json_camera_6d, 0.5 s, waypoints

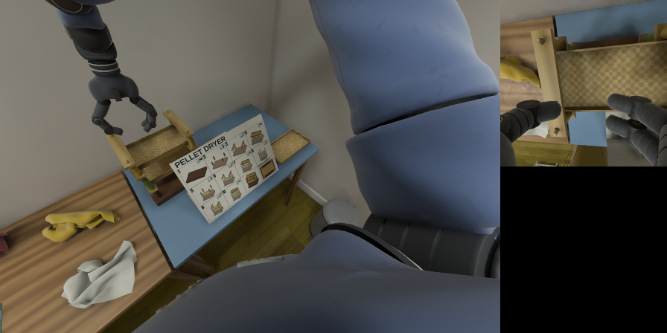R -400 -127 568, -13 68 72, 82 -33 46, 57, tips 0 -40 165, 15 39 167, -15 40 167. Base. Camera 1482, 0 -60 -80
{"arm": {"position": [-0.400, -0.127, 0.568], "rotation": [-0.552, -0.650, 0.522, 0.824, -0.329, 0.461], "gripper": 0.057, "thumb": [0.000, -0.040, 0.165], "index": [0.015, 0.039, 0.167], "middle": [-0.015, 0.040, 0.167]}, "base": [0.000, 0.000, 0.000]}

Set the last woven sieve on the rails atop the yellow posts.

{"arm": {"position": [-0.282, -0.165, 0.595], "rotation": [-0.317, -0.719, 0.619, 0.943, -0.173, 0.283], "gripper": 0.073, "thumb": [0.000, -0.052, 0.177], "index": [0.015, 0.049, 0.178], "middle": [-0.015, 0.050, 0.178]}, "base": [0.000, 0.000, 0.000]}
